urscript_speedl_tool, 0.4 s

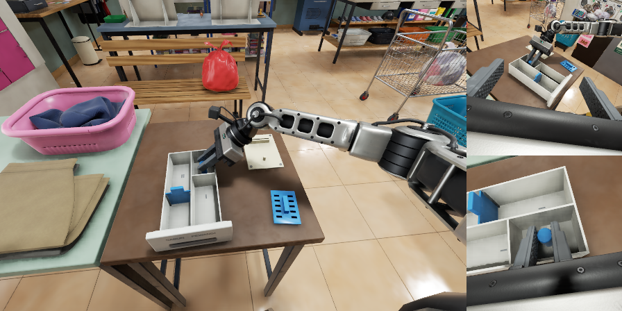R -86 406 375, -74 67 -11, -15 0 99, 20. L -315 173 132, 74 24 63, 65 0 -76, 110. Base. Head -14 45. Camera 1255, 0 71 71, 100 0 0

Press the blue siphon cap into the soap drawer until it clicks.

speedl(in_tool([-0.001, -0.002, 0.001, 0.00, 0.00, 0.00]), a=5) # right
rq_move(174) # right
speedl(in_tool([0.000, 0.000, 0.000, 0.00, 0.00, 0.00]), a=5) # left
rq_move(0) # left
set_base([0.000, 0.000, 0.000])
set_head([0.00, 0.00])
